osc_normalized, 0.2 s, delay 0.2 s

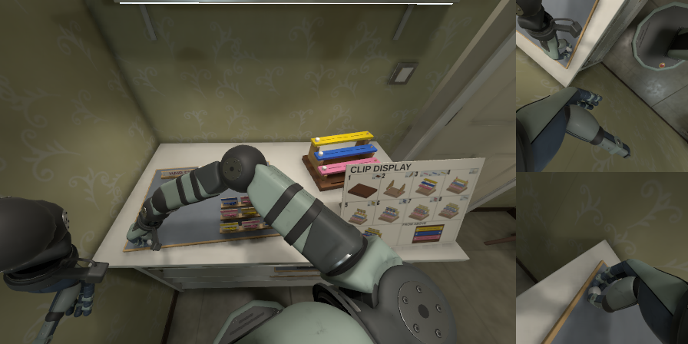R 482 200 26, 0 0 -100, 34 94 0, 12, tips 13 25 105, 20 48 106, 5 51 106, -8 34 51. L 265 250 226, -71 44 -55, -62 0 79, 81, tips 13 10 103, 18 -89 104, 3 -90 105, -11 -90 102. Base. Head -26 47. Camera 126 -33 606, 61 -30 -73, -43 -90 0

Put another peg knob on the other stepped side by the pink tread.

[0.005, -0.012, 0.109, 0.000, 0.000, 0.000, 1.00, 0.000, 0.000, 0.000, 0.000, 0.000, 0.000, 0.001, -0.010, -0.002, 0.000, 0.000, 0.000, 0.000, 0.000, 0.000, 0.000, 0.000, 0.000, -1.00, 0.000, 0.000, 0.000, 0.000, 0.000, 0.000, 0.000, 0.000, 0.000, 0.000, 0.000, 0.000, 0.000, 0.000, 0.000, 0.000, 0.000]
